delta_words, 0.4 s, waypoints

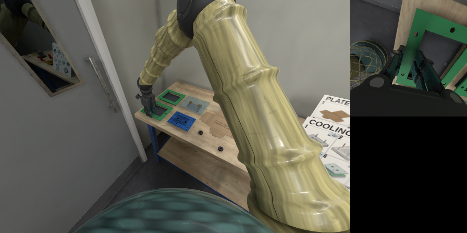R -171 556 608, 0 100 0, 54 0 84, 28. Base. Camera 597, 0 70 72, 100 0 0

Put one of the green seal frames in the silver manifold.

R right 16 up 55 near 1 tipaway 0 close 27 B500500500
